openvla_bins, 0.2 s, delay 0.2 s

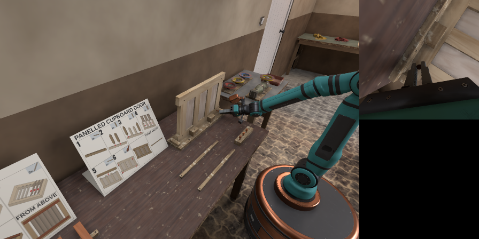R 293 -51 1336, -90 7 44, -44 -28 -86, 11. Base. Camera 774, 3 -82 -58

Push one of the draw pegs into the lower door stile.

125 126 130 128 128 128 0 128 128 128
